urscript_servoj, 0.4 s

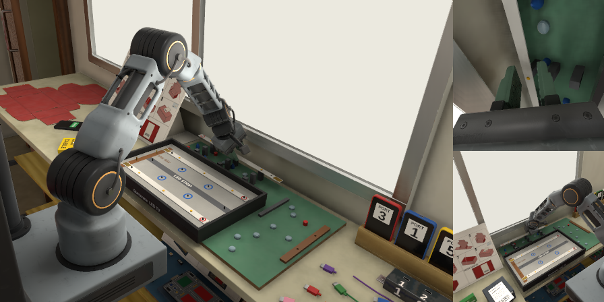R joints -15 40 97 -37 15 141, 623 125 83, 52 -2 -85, -85 2 -52, 26. Torso joints 538. Base. Camera -227 -667 698, 63 62 -47, 72 -69 6
servoj([-0.2694, 0.7004, 1.7011, -0.6440, 0.2669, 2.4527])
rq_move(185)
set_torso([0.538])
set_base([0.000, 0.000, 0.0000])

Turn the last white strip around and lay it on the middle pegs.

servoj([-0.2720, 0.7302, 1.6861, -0.8460, 0.2288, 2.6558])
set_base([0.000, 0.000, 0.0003])
